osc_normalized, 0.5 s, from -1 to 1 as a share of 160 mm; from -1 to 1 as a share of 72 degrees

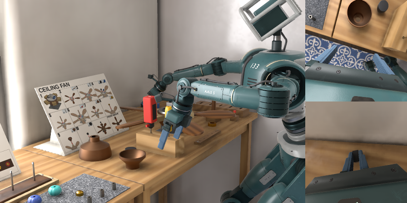R 623 -613 819, 69 -15 -71, -21 -98 0, 17. L 447 297 905, 31 -15 -94, -42 -91 0, 110. Base. Camera 403 1609 1358, 7 -97 -23, -100 -7 -1

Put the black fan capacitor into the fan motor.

[-0.114, 0.283, 0.190, -0.002, 0.000, 0.264, 1.00, 0.000, 0.000, 0.000, 0.000, 0.000, 0.000, -1.00, 0.000, 0.000, 0.000]
